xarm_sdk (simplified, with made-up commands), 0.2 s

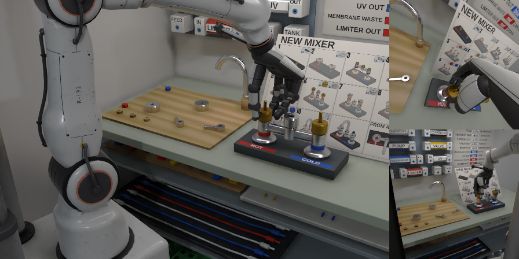R 572 -52 114, -17 2 -98, 98 -10 -18, 44, tips 22 33 176, 34 99 178, 9 100 178, -14 57 94, -30 55 85. Base. Camera -274 -738 587, 59 68 -43, 74 -67 -4
arm.set_servo_cartesian([571.9, -51.8, 114.2, -169.9, -0.1, 83.9])
arm.set_gripper_position(277)
arm.move_thumb(21.8, 33.3, 176.2)
arm.move_index(33.7, 98.7, 178.5)
arm.move_middle(9.4, 99.6, 178.0)
arm.move_ring(-13.8, 57.4, 94.1)
arm.move_little(-30.0, 55.2, 85.0)
base.move(0.0, 0.0, 0.0)

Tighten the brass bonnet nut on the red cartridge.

arm.set_servo_cartesian([571.9, -51.6, 114.4, -169.9, -0.2, 83.9])
arm.set_gripper_position(275)
arm.move_thumb(22.0, 33.6, 176.1)
arm.move_index(33.7, 99.1, 178.5)
arm.move_middle(9.4, 98.8, 177.9)
arm.move_ring(-14.0, 58.0, 93.7)
arm.move_little(-30.5, 55.9, 84.3)
